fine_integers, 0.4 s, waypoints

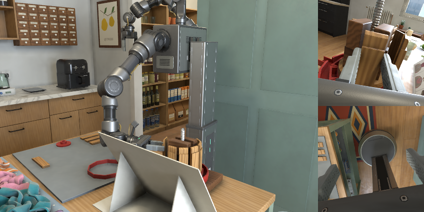R 451 -12 522, 0 0 -100, 0 -100 0, 110. L -231 591 147, -96 -26 2, -26 97 0, 33. Base. Camera -821 1469 563, 56 -80 -22, -82 -57 0
45099,-1193,52151,-31399,-16,-29,11000,-23118,59072,14741,2033,-15423,2117,3302,0,0,0

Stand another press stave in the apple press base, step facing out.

45106,-1193,52148,-31387,-16,-29,11000,-23212,59150,13791,2032,-15427,2107,2360,1,0,-4
